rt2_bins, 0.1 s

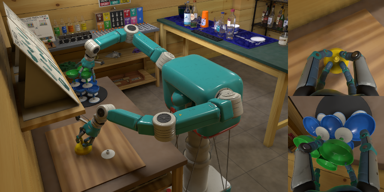R 488 -551 185, 24 -40 -89, 85 52 -1, 76, tips 0 -48 123, 78 0 121, 0 42 123, -76 0 122. L 659 -56 65, 56 -31 -77, 14 -88 45, 28, tips 0 20 123, 21 0 123, 0 -21 123, -21 0 123. Base. Camera 802 993 871, -37 -79 -49, -89 45 -5

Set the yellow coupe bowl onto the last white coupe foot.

0 128 128 128 128 128 128 130 128 127 128 128 128 128 128 131 129 128 128 128 128 128 128 128 128 128 217 128 127 128 127 128 128 128 129 128 129 128 128 128 128 128
